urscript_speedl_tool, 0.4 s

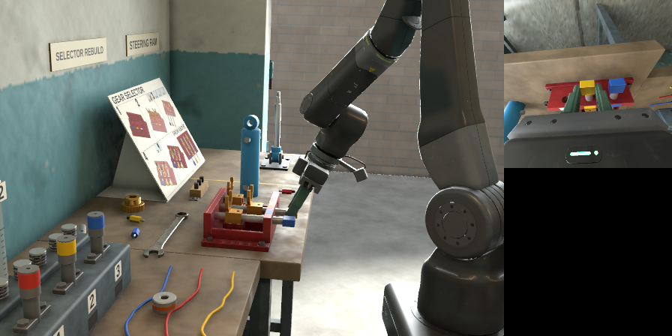R 102 418 1187, -44 90 7, -15 0 -99, 26. Base. Camera 477, 1 27 96, 100 -3 0

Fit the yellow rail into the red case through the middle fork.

speedl(in_tool([-0.004, 0.000, 0.004, 0.01, 0.01, 0.00]), a=5)
rq_move(254)
set_base([0.000, 0.000, 0.000])
